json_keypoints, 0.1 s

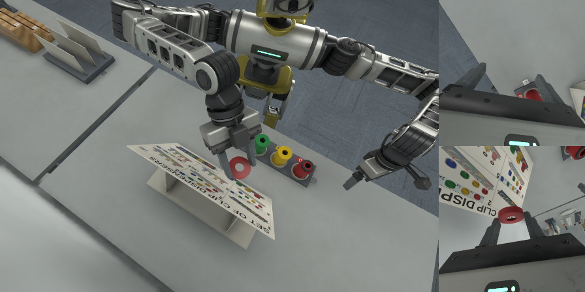R 515 7 316, 42 42 -81, -71 70 -1, 51. L 374 401 132, 16 12 -98, 58 -81 0, 105. Base. Camera 669 -12 744, -40 -9 -91, -30 95 4
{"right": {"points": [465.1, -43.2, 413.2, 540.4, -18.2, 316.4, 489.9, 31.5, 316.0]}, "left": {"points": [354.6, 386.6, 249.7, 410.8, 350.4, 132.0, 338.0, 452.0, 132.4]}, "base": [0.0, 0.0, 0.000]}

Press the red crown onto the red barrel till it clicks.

{"right": {"points": [438.8, -6.2, 396.8, 506.5, 30.8, 299.9, 458.3, 68.3, 299.8]}, "left": {"points": [354.5, 386.4, 249.4, 410.8, 350.2, 131.8, 338.0, 451.8, 132.1]}}
